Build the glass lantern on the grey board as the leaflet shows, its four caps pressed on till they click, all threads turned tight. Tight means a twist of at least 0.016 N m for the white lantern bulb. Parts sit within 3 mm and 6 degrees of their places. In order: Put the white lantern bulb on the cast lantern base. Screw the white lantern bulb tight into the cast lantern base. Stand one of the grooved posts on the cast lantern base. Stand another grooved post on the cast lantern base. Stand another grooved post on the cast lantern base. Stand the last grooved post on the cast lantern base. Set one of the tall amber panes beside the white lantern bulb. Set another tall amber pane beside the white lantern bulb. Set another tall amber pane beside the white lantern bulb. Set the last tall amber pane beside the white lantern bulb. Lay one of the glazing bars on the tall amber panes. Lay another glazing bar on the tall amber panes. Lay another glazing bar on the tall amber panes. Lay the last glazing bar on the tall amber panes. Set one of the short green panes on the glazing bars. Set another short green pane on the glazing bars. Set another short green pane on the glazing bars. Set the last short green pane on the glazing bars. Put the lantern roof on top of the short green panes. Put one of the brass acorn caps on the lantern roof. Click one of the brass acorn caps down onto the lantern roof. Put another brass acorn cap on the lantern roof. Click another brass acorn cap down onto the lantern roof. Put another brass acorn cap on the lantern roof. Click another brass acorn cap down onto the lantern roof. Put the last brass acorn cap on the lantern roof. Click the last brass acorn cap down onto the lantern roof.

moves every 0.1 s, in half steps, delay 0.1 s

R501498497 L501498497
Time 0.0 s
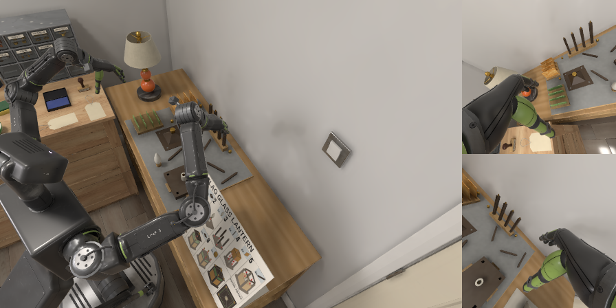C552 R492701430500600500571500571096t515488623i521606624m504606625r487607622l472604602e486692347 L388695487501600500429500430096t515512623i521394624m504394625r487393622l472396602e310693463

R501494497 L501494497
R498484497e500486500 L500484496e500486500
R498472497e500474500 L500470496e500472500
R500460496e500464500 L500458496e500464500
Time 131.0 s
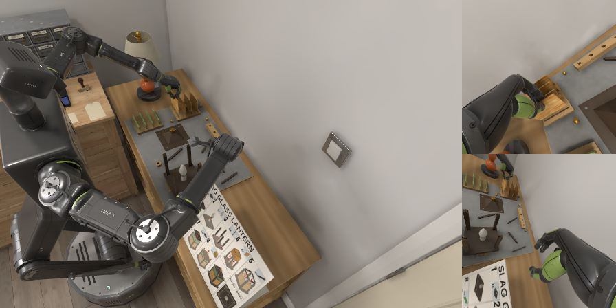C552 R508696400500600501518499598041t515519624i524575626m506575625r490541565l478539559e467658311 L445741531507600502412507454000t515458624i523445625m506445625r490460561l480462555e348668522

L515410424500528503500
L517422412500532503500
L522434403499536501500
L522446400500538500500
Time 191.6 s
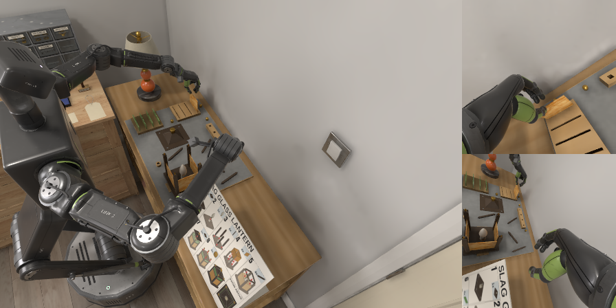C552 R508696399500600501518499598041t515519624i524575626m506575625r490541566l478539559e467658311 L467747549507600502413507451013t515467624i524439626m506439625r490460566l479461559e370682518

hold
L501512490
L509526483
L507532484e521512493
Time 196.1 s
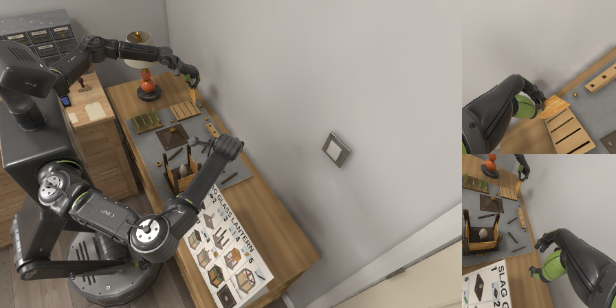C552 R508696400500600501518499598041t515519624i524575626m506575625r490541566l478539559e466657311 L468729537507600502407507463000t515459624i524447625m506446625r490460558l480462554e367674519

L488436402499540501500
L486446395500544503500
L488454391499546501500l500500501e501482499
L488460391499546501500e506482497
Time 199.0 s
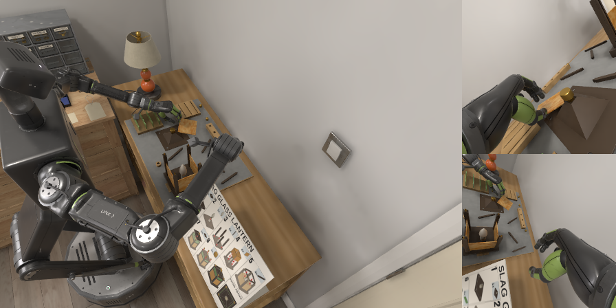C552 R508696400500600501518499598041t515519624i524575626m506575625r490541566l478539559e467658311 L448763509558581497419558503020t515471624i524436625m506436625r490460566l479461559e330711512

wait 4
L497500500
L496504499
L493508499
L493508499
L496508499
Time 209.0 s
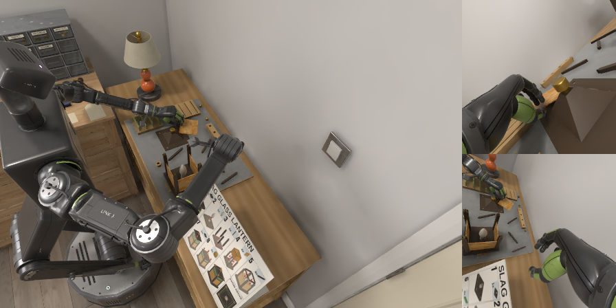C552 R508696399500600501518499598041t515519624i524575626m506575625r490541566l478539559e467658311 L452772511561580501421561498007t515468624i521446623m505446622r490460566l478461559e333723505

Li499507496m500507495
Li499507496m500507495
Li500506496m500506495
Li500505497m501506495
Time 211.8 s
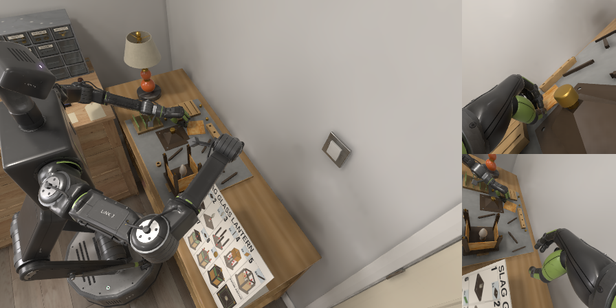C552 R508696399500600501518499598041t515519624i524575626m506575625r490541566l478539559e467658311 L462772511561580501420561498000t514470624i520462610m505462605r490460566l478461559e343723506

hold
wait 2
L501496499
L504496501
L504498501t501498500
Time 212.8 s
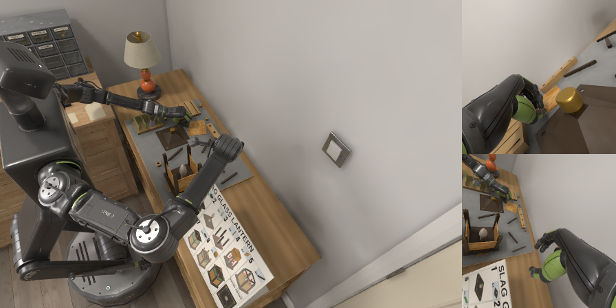C552 R508696399500600501518499598041t515519624i524575626m506575625r490541566l478539559e467658311 L464772512561580501421561498000t514470625i519462610m505462605r490460566l478461559e345723506

hold
hold
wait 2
L499484499500500506500
L499472499500500514500
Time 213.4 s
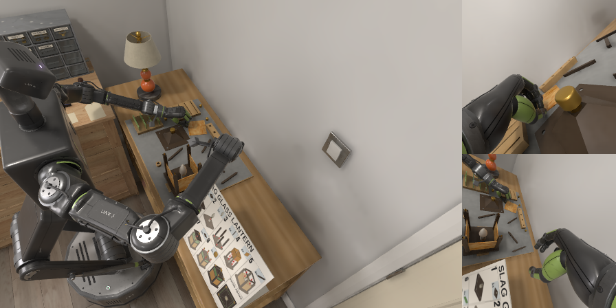C552 R508696399500600501518499598041t515519624i524575626m506575625r490541566l478539559e467658311 L464772512561580501421561498000t514470625i519462610m505462605r490460566l478461559e345723506

L506460497498500527500
L511456494498500538500e546400553
L511462497500498534500e547416536
L509472492498500524500e537440520
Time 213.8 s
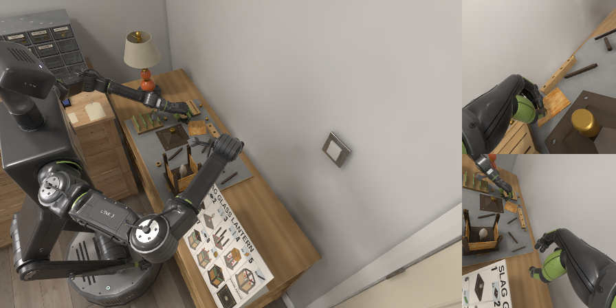C552 R508696399500600501518499598041t515519624i524575626m506575625r490541566l478539559e467658311 L465765511544590501410544497000t514470625i519462610m505462605r490460566l478461559e350708515

L506480494499500513500e523468509
hold
hold
hold
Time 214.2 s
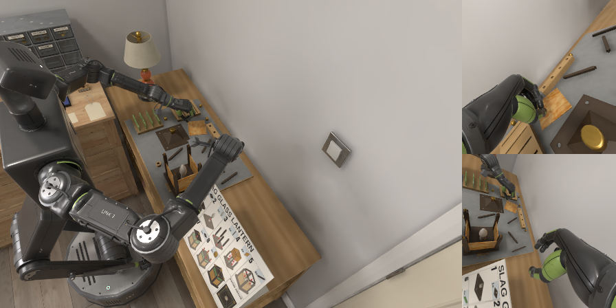C552 R508696399500600501518499598041t515519624i524575626m506575625r490541566l478539559e467658311 L466762510533594500406533497000t514470625i519462610m505462605r490460566l478461559e355701517

hold
Lt501501500i501498502m500500499
Lt500512502i502480514m500501492
Lt500528501i500452518m501500483
Lt500535499i496446512m501497477
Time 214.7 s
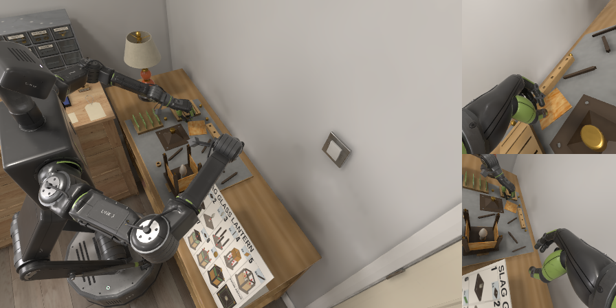C552 R508696399500600501518499598041t515519624i524575626m506575625r490541566l478539559e467658311 L466762510534594500406534497000t515472625i521458614m505463603r490460566l478461559e355701517

Lt501528498i495455501m501495481
Lt501516497i495476496
Lt501508498i497488497
Lt500504499m500498497
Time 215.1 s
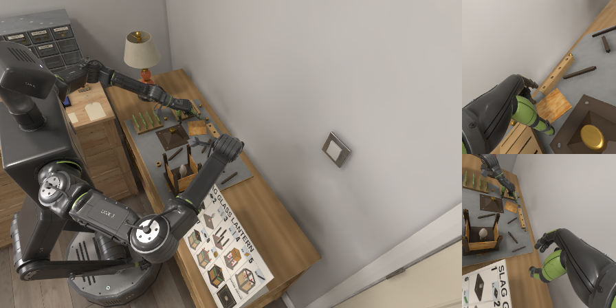C552 R508696399500600501518499598041t515519624i524575626m506575625r490541566l478539559e467658311 L466762510534594500406534497066t515509624i517397625m506459577r490460566l478461559e355701517

Lm500498497
Lt499496501i499503501
L499496499500496506500t500488501i500516501
L501496499499492513500i500516500
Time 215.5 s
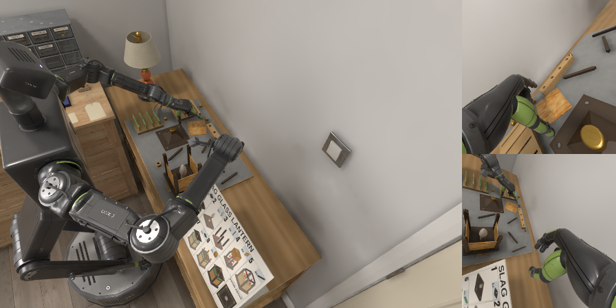C552 R508696399500600501518499598041t515519624i524575626m506575625r490541566l478539559e467658311 L466762510533594500406533496068t515509624i515396624m506457574r490460566l478461559e355701517

L506504497497486523500t500489498i500512496
L507516496497480531500t500491494i500512484
L506520497498482524500t500488487i501511484
L501520499500490511500t500489485i500504491
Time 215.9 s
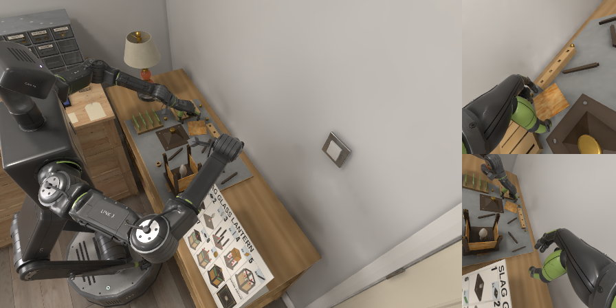C552 R508696399500600501518499598041t515519624i524575626m506575625r490541566l478539559e467658311 L467765510515599501402515485041t515494621i515419616m506457574r490460566l478461559e361700516

L497514500t500495491i501501496
Li500500499
L499498499500500500500t500497500i501504498m500500499r500500499l501500499
Lt500499500i499500500m500499500r500501500l501500500
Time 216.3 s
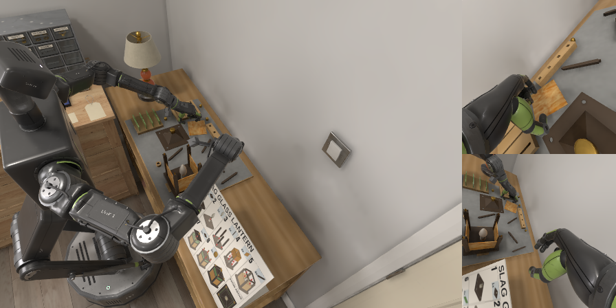C552 R508696399500600501518499598041t515519624i524575626m506575625r490541566l478539559e467658311 L467767510512599501402513482032t516486610i516422608m506457574r490460566l478461559e364701515

Lt500495499i500504499m500500498r500500499l501500499
Lt501499497i500499499m500500501r500500501l500500501
Lt500500497
Lt500501498m500500501
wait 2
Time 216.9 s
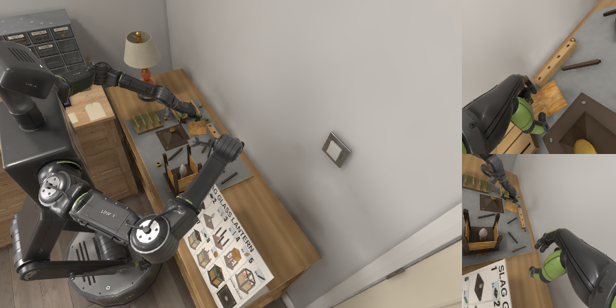C552 R508696399500600501518499598041t515519624i524575626m506575625r490541566l478539559e467658311 L467767509512599501402512482028t516483607i516423607m506456574r490460566l479461560e364701515

hold
Li502503502
hold
Li503506498
Li502506498
Li502506498
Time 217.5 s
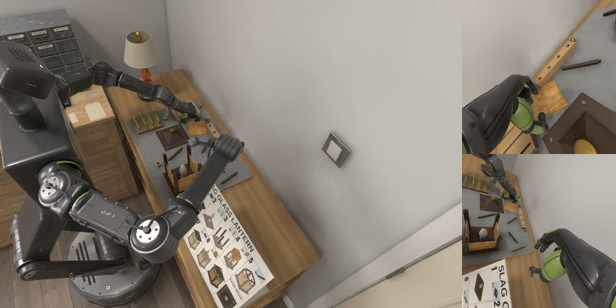C552 R508696399500600501518499598041t515519624i524575626m506575625r490541566l478539559e467658311 L467767509512599501402512482026t516483607i519427607m506456574r490460567l479461560e364701515

Li502506498
Li502506497
Li501506497
Li501505497
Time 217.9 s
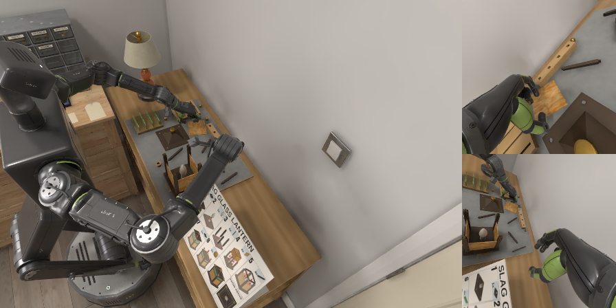C552 R508696399500600501518499598041t515519624i524575626m506575625r490541566l478539559e467658311 L467767510512599501402512482023t516483607i521435604m506456574r490460567l479461560e364701515

Li501505497
Li501505497
Li500505497
Li500505496
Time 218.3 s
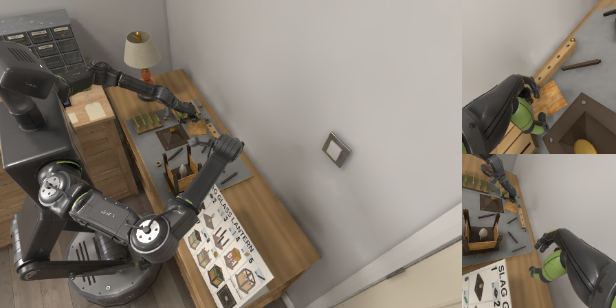C552 R508696399500600501518499598041t515519624i524575626m506575625r490541566l478539559e467658311 L467767510512599501402512482019t516483607i523441601m506456574r490460567l479461560e364701515

Li499504496
Li499504496
Li499504496
Li500504496
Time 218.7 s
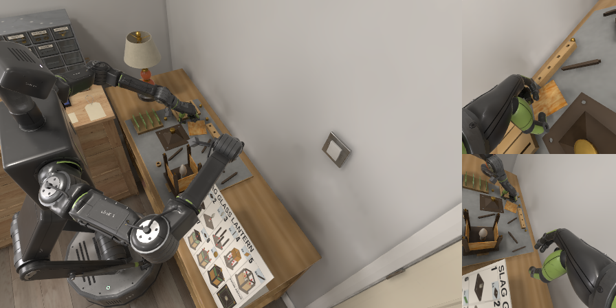C552 R508696399500600501518499598041t515519624i524575626m506575625r490541566l478539559e467658311 L467767510512599501402512482017t516483607i522446596m506456574r490460567l479461560e364701515

Li500504496
Li501504496
Li500503496
Li500503496
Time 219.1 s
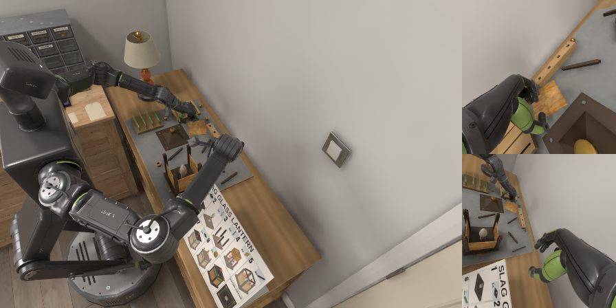C552 R508696399500600501518499598041t515519624i524575626m506575625r490541566l478539559e467658311 L467767509512599501402512482014t516483607i522452590m506456574r490460567l479461560e364701515

Li500503496
Li500503496
Li499503496
Li499502495
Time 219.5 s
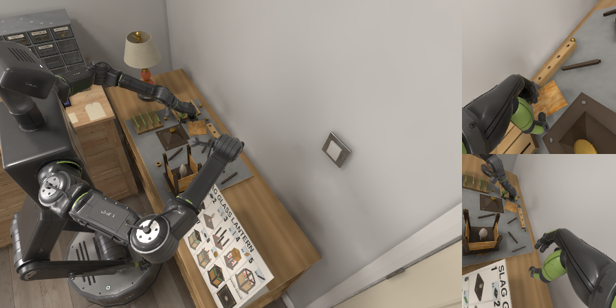C552 R508696399500600501518499598041t515519624i524575626m506575625r490541566l478539559e467658311 L467767509512599501402512482012t516483607i522455585m506456574r490460567l479461560e364701515

Li499502495
Li499502495
Li500502495
Li500502495
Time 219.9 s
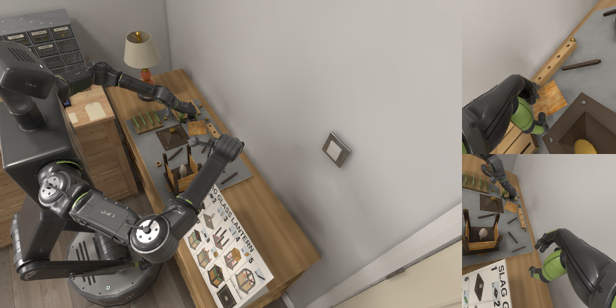C552 R508696399500600501518499598041t515519624i524575626m506575625r490541566l478539559e467658311 L467767509512599501402512482011t516483607i521458580m506456574r490460567l479461560e364701515

Li500501495
L497500500i500501496
L500516500i500501496
L503532500i500501496
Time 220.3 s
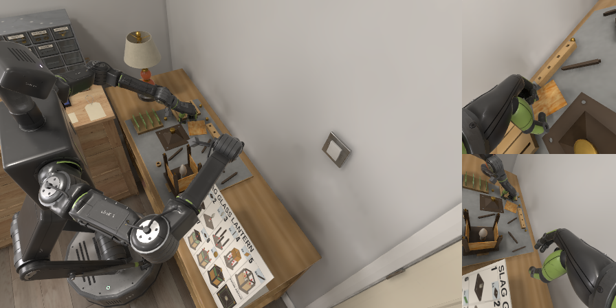C552 R508696399500600501518499598041t515519624i524575626m506575625r490541566l478539559e467658311 L467768510512599501402512482010t516483607i520460573m506456574r490460567l479461560e364701515

L501538499499498501500i500501496
L499536499i500501496
L499522499i500500496
hold
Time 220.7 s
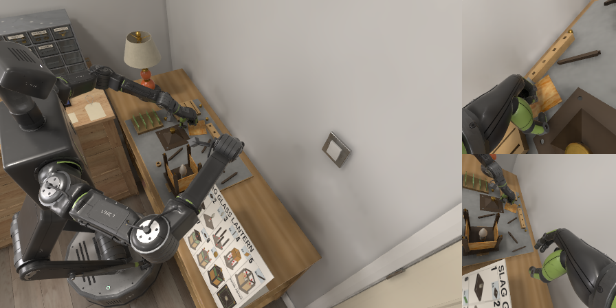C552 R508696399500600501518499598041t515519624i524575626m506575625r490541566l478539559e467658311 L468776509511599501402511481010t516483607i520461568m506456574r490460567l479461560e366705513

Li500499498
Li500499498
Li500499498
L497500500i500499498
L497502500i500498499
L499504499
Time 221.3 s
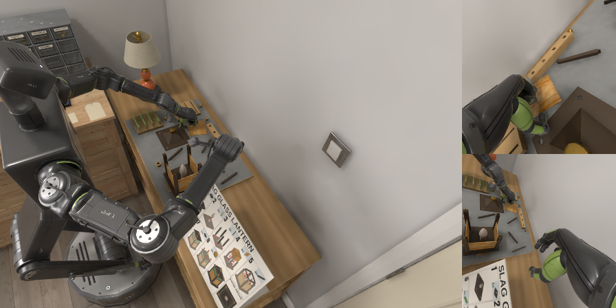C552 R508696399500600501518499598041t515519624i524575626m506575625r490541566l478539559e467658311 L468777509512599501402511481010t516483607i521459564m506456574r490460567l479461560e366706513

L499504499i500499500
L499502499
L499502499
L499502499
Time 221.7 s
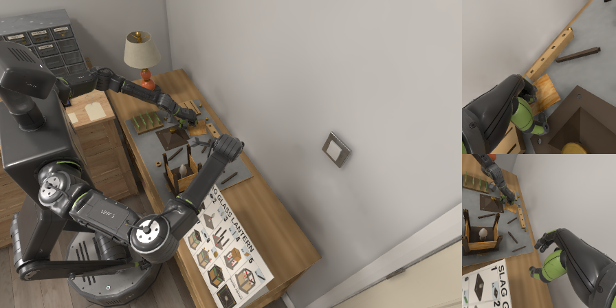C552 R508696399500600501518499598041t515519624i524575626m506575625r490541566l478539559e467658311 L467778509511599501402511481011t516483607i521458564m506456574r490460567l479461560e366706512

L499504499
L499504501
L497498500
hold
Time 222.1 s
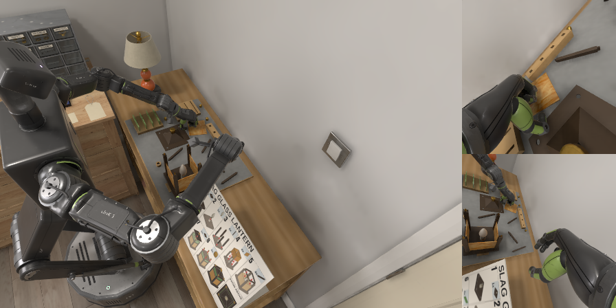C552 R508696399500600501518499598041t515519624i524575626m506575625r490541566l478539559e467658311 L468779509512599501403512481011t516483607i521458564m506456574r490460567l479461560e367707512

hold
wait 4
L500498500
L503498500
L504498501
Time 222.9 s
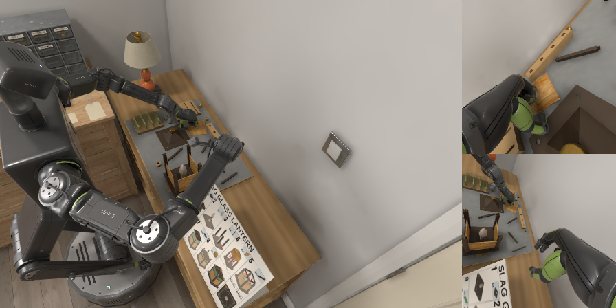C552 R508696399500600501518499598041t515519624i524575626m506575625r490541566l478539559e467658311 L468779509511599501403511481011t516483607i521458564m506456574r490460567l479461560e367707512

L504498501
L504498501
L506498500
L506496500
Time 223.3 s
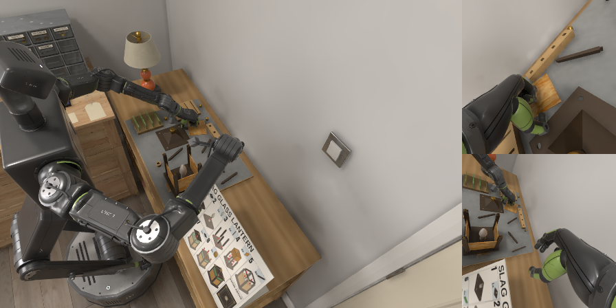C552 R508696399500600501518499598041t515519624i524575626m506575625r490541566l478539559e467658311 L469779510512599501403511481011t516483607i521458564m506456574r490460567l479461560e368707511

L504496501
L504498501
L499498499
hold
